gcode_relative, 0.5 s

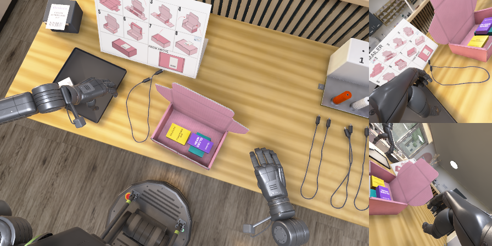R 498 -229 1024, 53 32 -78, 47 66 59, 36, tips 15 21 124, 21 72 126, 4 72 125, -12 73 122, -27 75 109. L 429 322 975, 0 -1 -100, -95 31 0, 64, tips 15 -7 124, 21 -86 126, 4 -86 125, -12 -86 122, -28 -89 109. Base. Camera 333 -74 1823, 19 12 -97, 50 -86 -1

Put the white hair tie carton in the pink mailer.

T1 G91 G1 X-0.3 Y0.4 Z0.2 A0.0 B0.0 C0.0 S36.3
T2 G91 G1 X-15.4 Y115.4 Z-15.4 A-0.1 B0.1 C-5.8 S64.5
